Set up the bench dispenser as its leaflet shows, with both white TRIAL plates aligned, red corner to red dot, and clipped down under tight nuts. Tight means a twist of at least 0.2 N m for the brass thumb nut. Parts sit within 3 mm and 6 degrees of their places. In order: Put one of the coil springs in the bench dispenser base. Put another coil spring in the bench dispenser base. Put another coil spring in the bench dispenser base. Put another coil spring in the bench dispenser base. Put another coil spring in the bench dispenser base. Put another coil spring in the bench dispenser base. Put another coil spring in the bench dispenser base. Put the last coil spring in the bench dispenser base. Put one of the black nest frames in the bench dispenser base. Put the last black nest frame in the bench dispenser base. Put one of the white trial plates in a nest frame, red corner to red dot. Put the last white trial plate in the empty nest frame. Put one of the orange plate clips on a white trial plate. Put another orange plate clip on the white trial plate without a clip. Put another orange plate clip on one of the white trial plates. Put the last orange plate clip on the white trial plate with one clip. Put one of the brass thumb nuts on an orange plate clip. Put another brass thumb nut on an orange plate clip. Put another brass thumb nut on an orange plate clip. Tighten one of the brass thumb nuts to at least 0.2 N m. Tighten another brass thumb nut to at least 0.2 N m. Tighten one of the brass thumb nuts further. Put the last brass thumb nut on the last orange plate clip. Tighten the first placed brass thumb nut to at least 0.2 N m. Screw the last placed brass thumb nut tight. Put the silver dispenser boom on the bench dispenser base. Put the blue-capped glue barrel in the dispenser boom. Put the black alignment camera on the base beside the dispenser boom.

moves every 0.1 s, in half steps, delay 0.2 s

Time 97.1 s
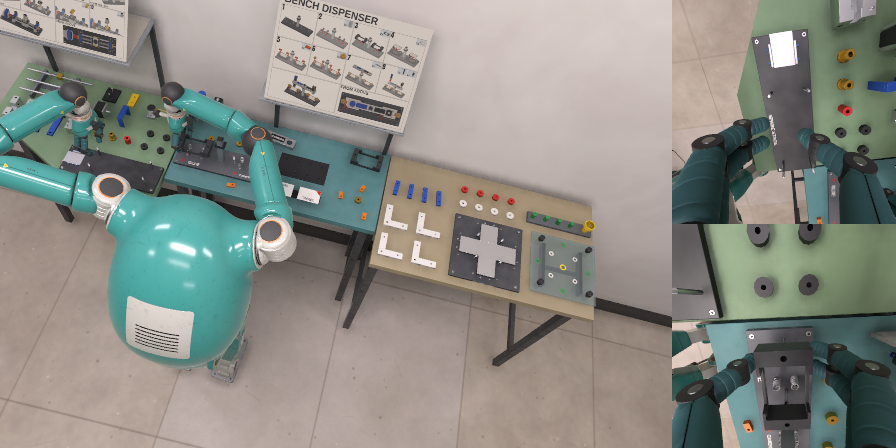C560 R429901535502600500520499598053t500465645i512535646m488535646e494846500 L366880508500600500537500593030t500524646i512477646m488477646e321824449

R501534501
R501524501t500518496i500487498m500487498
R500512500t500506499i500495499m500495499
Rt500499500i500501500m500501500
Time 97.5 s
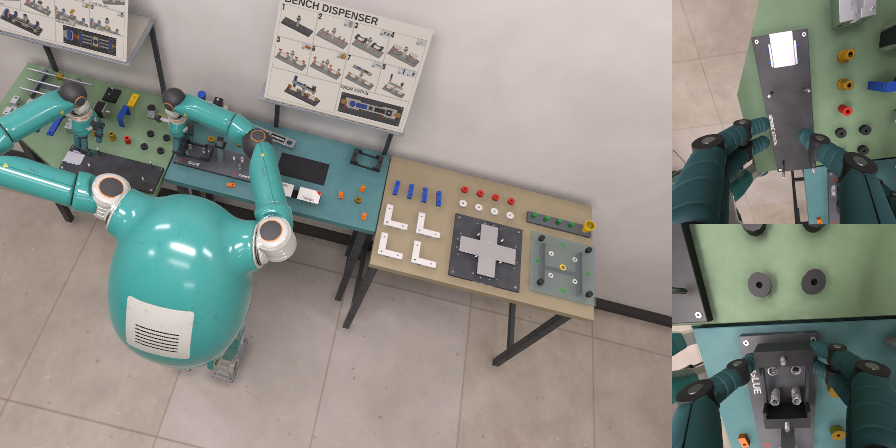C560 R429908535502600500520499598053t500465645i512535646m488535646e494850500 L366880508500600500537500593030t500524646i512477646m488477646e321824449

Rt500498500i500502500m500502500
Rt500497500i500503500m500503500
Rt500497500i500504500m500504500
Rt500495500i500505500m500505500
Rt500497500i500503500
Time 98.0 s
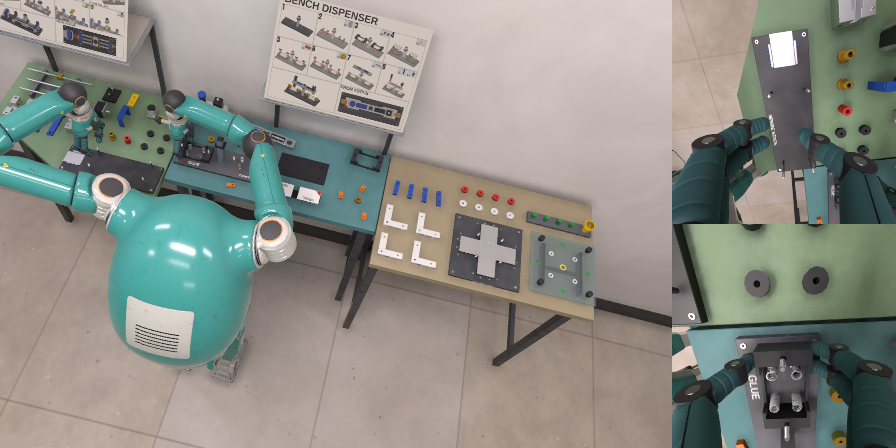C560 R429909535502600500520499598058t500461645i512537646m488537647e494851500 L366880508500600500537500593030t500524646i512477646m488477646e321824449

Rm500502500
hold
R500498500
R500488500
R503476500
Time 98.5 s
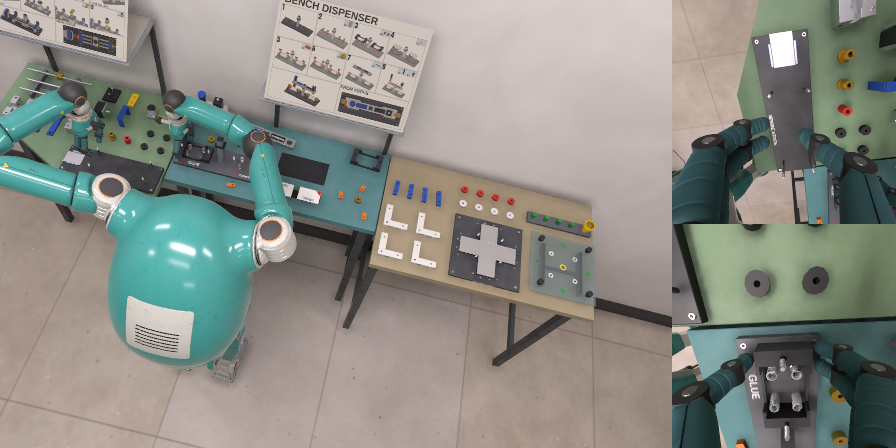C560 R429909535502600500520499598066t500458645i512541646m488541647e494851500 L366880508500600500537500593030t500524646i512477646m488477646e321824449

R516468503500508500500
R536466508500518500500
R566470519500534500500
R594478530501546501500
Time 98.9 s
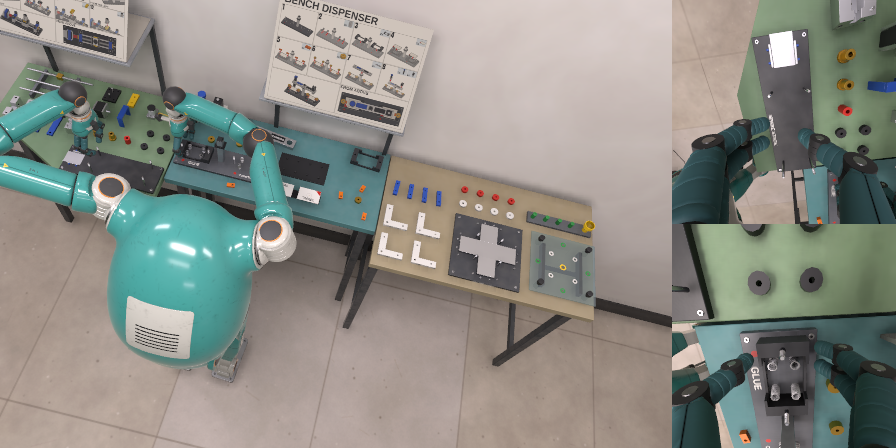C560 R431905535502600500522499598066t500458645i512541646m488541647e495848500 L366880508500600500537500593030t500524646i512477646m488477646e321824449

R608494544501546501500
R611508556500540500500
R613516557500530500500
R616518550500520500500t500499500i500501500
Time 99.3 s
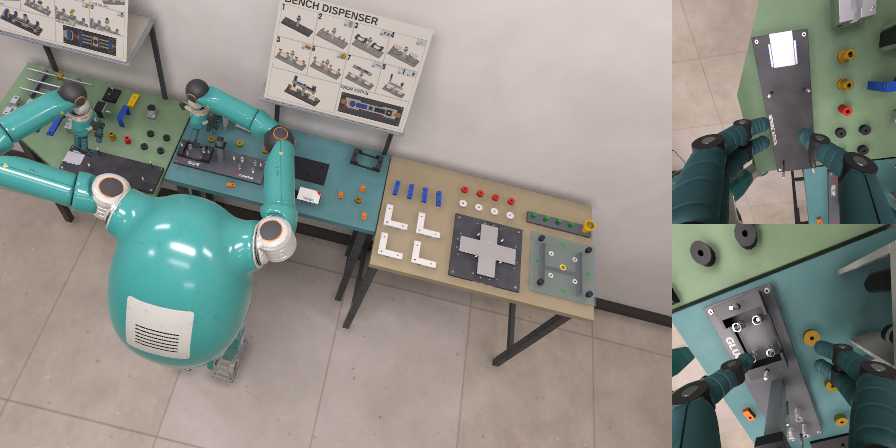C560 R450900541502600501550498587066t500458645i512541646m488541647e512846502 L366880508500600500537500593030t500524646i512477646m488477646e321824449

R622514531500508500500
R625508512500496500500
R627502498500488500500
R628498488500484500500
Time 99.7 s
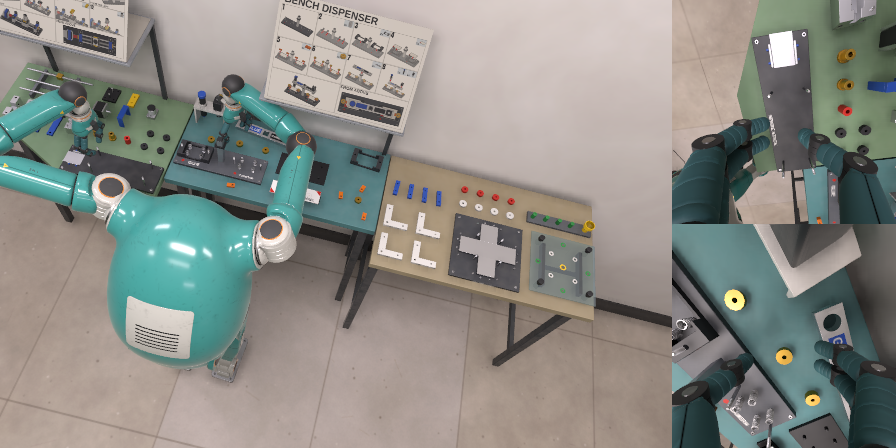C560 R476903551501600500563499577067t500457645i512541646m488541647e530848500 L366880508500600500537500593030t500524646i512477646m488477646e321824449

R628500488500482500500
R627502489500484500500
R627502492499486499500
R629500494497486500500m500501500
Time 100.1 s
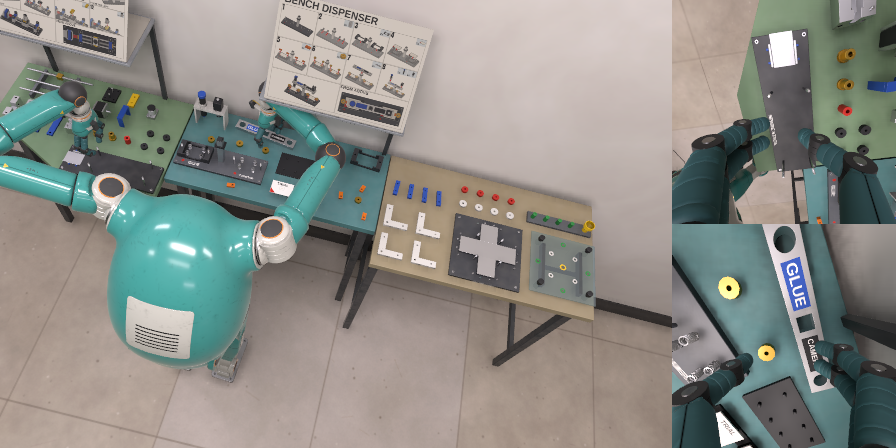C560 R504904549501600501554499584067t500457645i512541646m488541647e552848492 L366880508500600500537500593030t500524646i512477646m488477646e321824449

R627500492499486501500
R628500491500484500500
R628500491500484500500
R627500492500484500500e538488457
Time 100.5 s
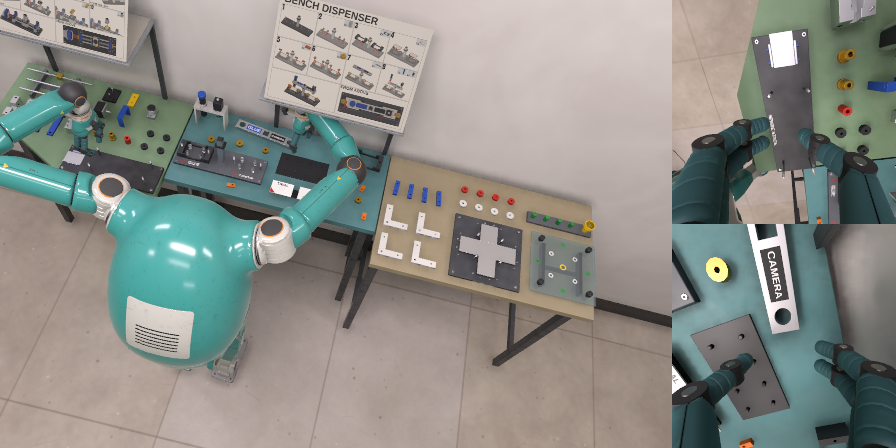C560 R533904547500600500545500589067t500457645i512541646m488542647e567848481 L366880508500600500537500593030t500524646i512477646m488477646e321824449

R623502494500486500500
R617500497500488500500
R598502501500488500500
R575500505501490499500
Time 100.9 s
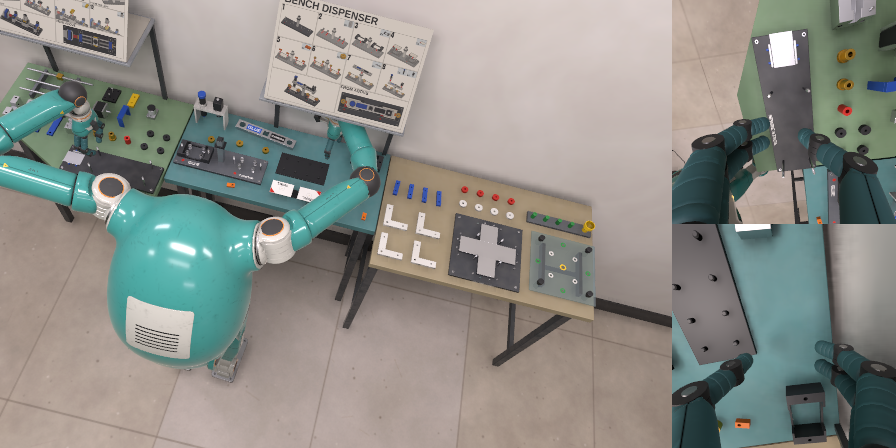C560 R561904545500600500534500594068t500457645i512541646m488542647e576846472 L366880508500600500537500593030t500524646i512477646m488477646e321823449

R551500505
R530500505501498499500
R517500505
R512500505i500503500
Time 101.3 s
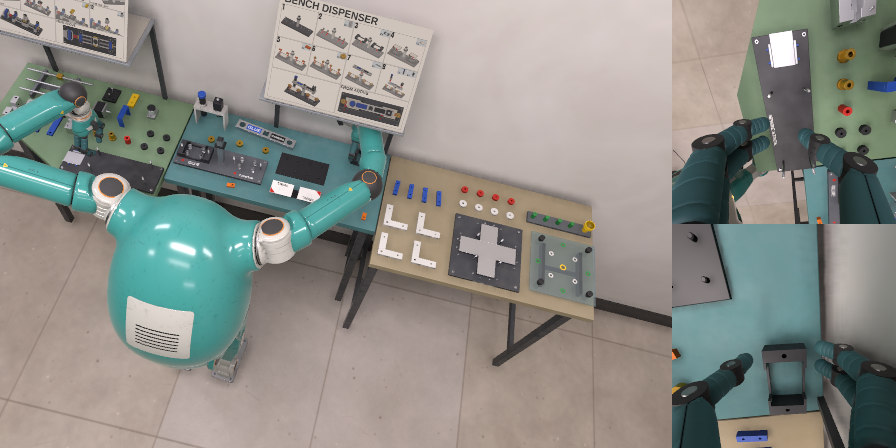C560 R579904545500600500528500596068t500457645i512541646m488542647e577847470 L366880508500600500537500593030t500524646i512477646m488477646e321823449

R506500505500500500500
R504500504i500505500
Ri500506500
Ri500506500
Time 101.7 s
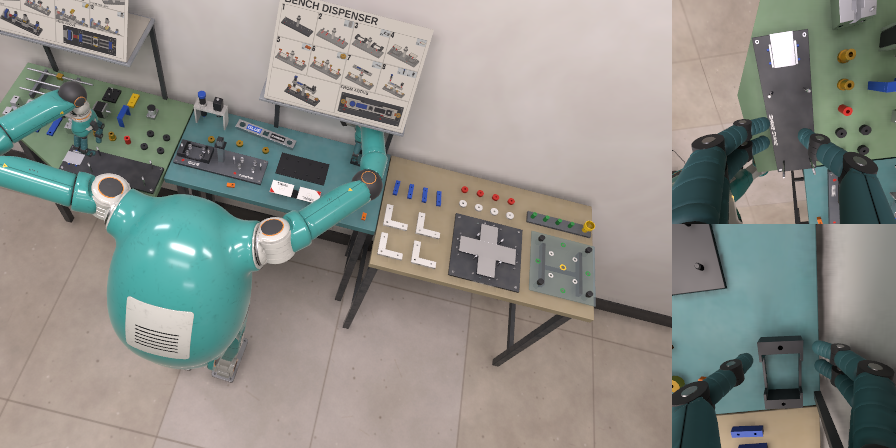C560 R581904545501600501526499597066t500457645i512539647m488542647e577847470 L366880508500600500537500593030t500524646i512477646m488477646e321823449

Ri500507500
Rm500501500
hold
Ri500506499
hold
R503508503499504501500
R503518500497506503500i500506498
R501530499496506502500i500506498
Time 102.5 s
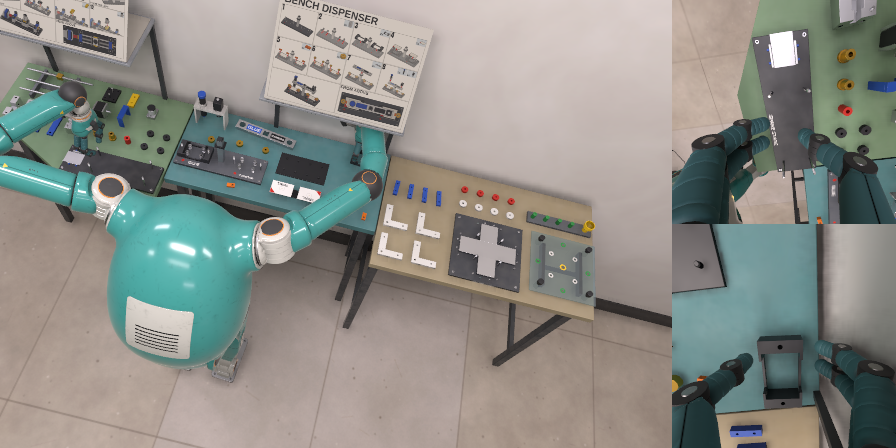C560 R581904545501600501525499597068t500457645i512542647m488542647e577847470 L366880508500600500537500593030t500524646i512477646m488477646e321823449

R500536500
R499532501
R497522503t500504500i500498500m500496500
R497512503t500505500i500495500m500495500
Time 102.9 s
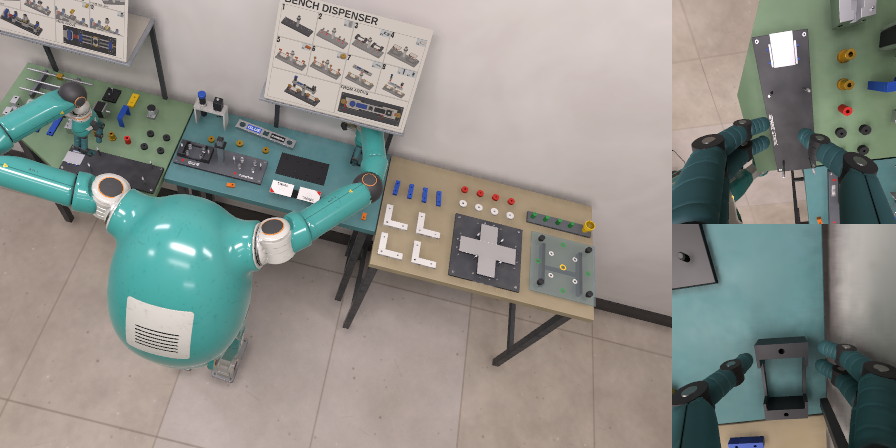C560 R582910544500600501528499596070t500457645i512545646m488542647e577849469 L366880508500600500537500593030t500524646i512477646m488477646e321823449

R497506503t500505500i500495501m500495500
Rt500501500i500495500m500495500
R499500501499502501500t500499500i500495500m500495500
R499500501i500495500m500495500
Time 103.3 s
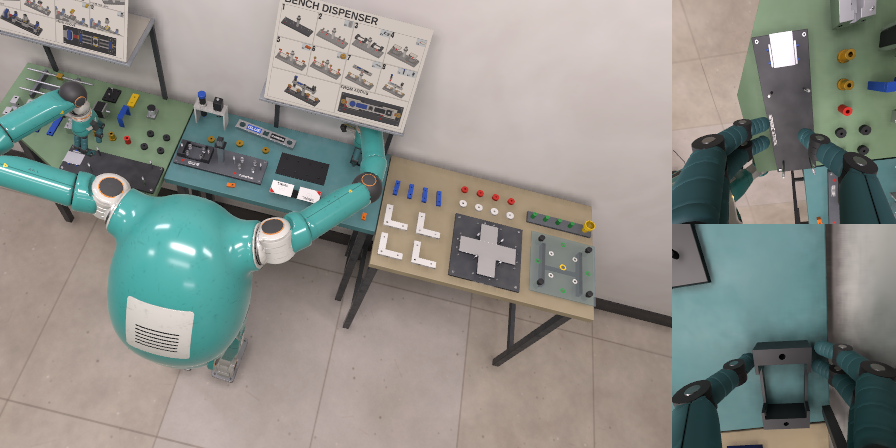C560 R582912544500600500528500596061t500461645i512540646m488538647e577850470 L366880508500600500537500593030t500524646i512477646m488477646e321823449

Ri500495500m500495500
Ri500495500m500501500
Ri500495500m500501500
Ri500495500
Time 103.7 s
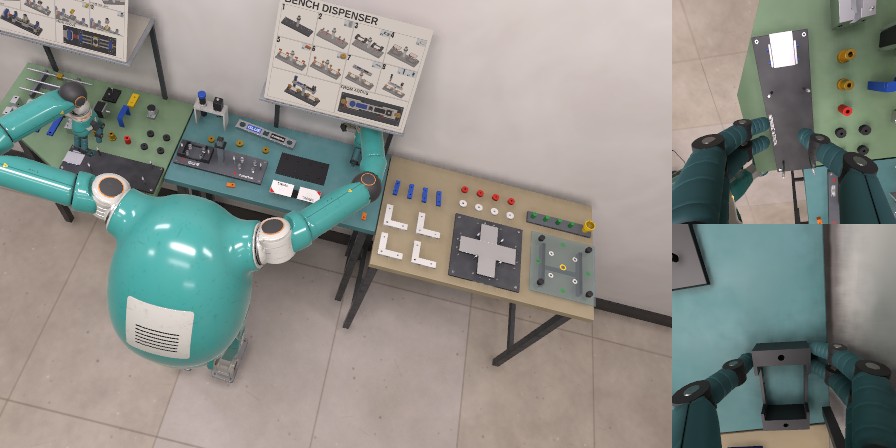C560 R581912545500600500529500596058t500460645i512535646m488534647e577850470 L366880508500600500537500593030t500524646i512477646m488477646e321823449

Rt500508499m500493499
Rt500517497i500490498m500487497
R500498500t500524495i500484496m500482496
R499488499
